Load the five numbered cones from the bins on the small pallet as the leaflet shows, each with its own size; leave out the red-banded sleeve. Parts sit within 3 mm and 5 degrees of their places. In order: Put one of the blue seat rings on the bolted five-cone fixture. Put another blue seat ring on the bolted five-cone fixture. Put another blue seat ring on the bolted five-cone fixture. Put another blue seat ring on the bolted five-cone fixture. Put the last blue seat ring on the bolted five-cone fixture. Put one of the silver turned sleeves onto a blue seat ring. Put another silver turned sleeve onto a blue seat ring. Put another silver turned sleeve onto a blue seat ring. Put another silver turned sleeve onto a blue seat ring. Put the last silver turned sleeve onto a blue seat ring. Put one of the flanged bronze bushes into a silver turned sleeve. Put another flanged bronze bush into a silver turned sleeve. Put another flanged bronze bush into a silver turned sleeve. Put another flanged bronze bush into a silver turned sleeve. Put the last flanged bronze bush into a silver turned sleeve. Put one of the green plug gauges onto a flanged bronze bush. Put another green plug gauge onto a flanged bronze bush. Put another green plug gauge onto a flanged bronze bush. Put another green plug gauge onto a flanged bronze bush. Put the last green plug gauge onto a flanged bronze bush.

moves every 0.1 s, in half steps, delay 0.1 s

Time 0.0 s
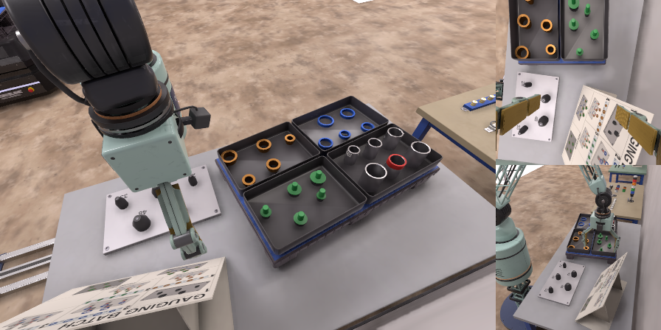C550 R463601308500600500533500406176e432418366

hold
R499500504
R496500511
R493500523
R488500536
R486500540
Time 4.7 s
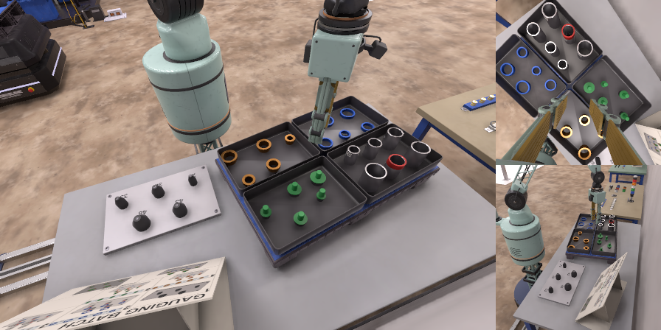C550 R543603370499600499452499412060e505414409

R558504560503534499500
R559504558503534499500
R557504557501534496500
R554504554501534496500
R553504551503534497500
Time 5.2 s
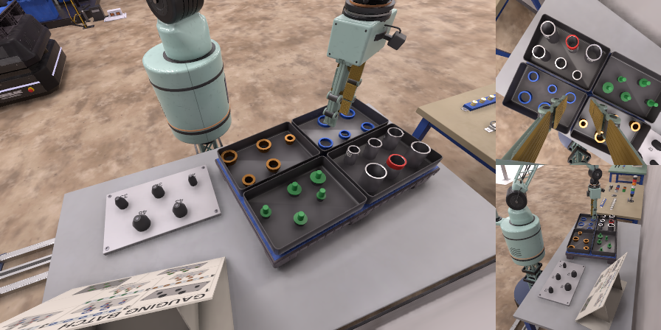C550 R558604386499600498426498433060e516415418

R549504545503534497500
R540504540503534497500
R532502532503532497500
R525502523503528497500
R516500515503520499500
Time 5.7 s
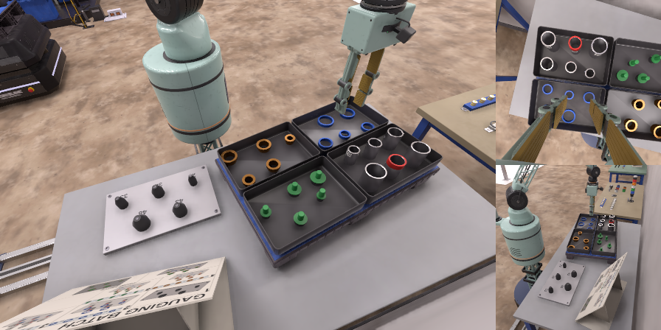C550 R570605396499600499409499460060e522417424

R510500508501512498500
R505500504
hold
hold
hold
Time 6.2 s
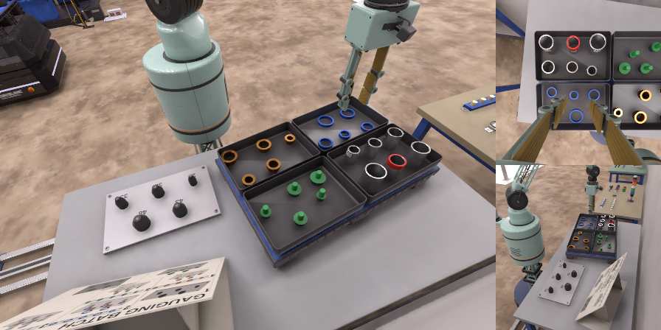C550 R572605398500600500406500467060e522417425

hold
R496506499500508500500
R488512497500518500500
R481522494500526500500
R471532491500532500500
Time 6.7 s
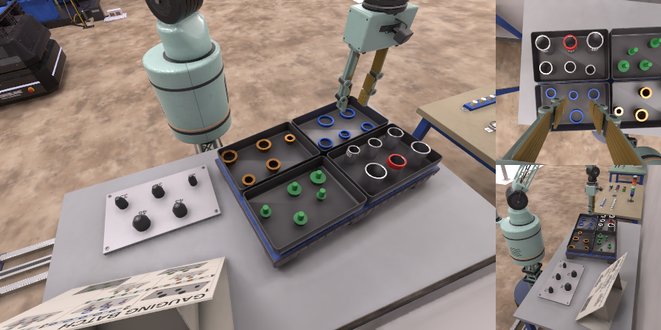C550 R570607398500600500403500476060e523418423

R461546489500534500500
R456554487500534500500
R458552487500534500500
R465548490500534500500
R474542494500530500500
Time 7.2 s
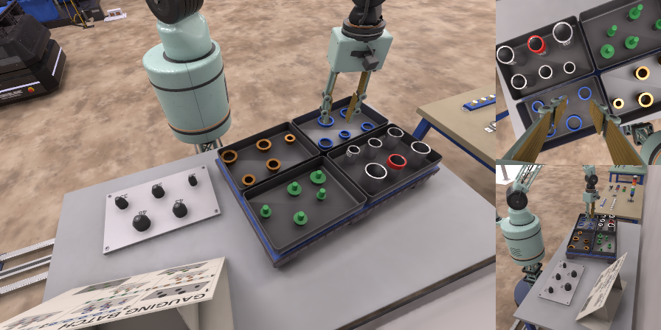C550 R559620395500600500400500508060e527425414

R484534496500526500500
R493524497499520502500
R498514499497512501500
R499508502
R499502502500500500500
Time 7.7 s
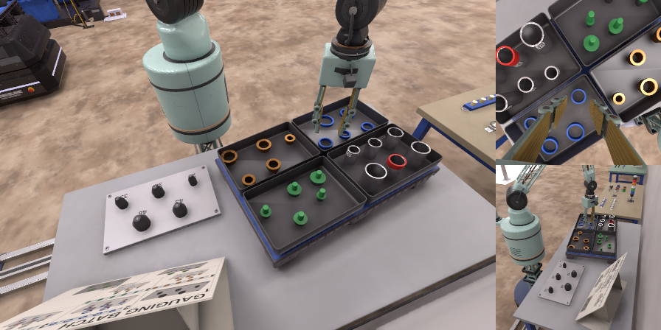C550 R557627394500600500404500527060e531429410

hold
hold
hold
R501508498
R500516500
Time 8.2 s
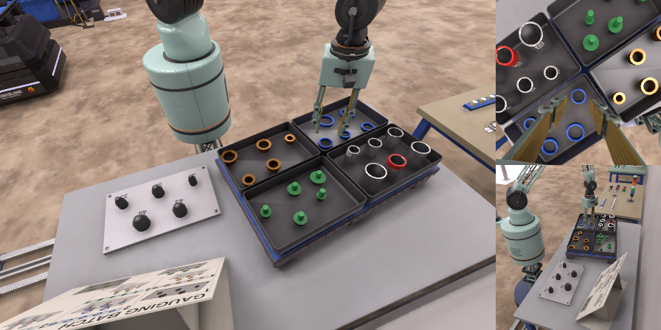C550 R556628394500600500404500527060e531429410

R500530500
R500540500
R500542500
R500536500
R500524500
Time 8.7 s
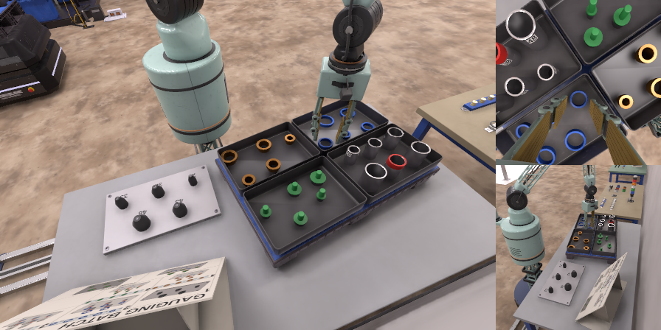C550 R556638394500600501404499527060e538437406

R501516498
R500506500
hold
hold
hold
R500500500500500500460
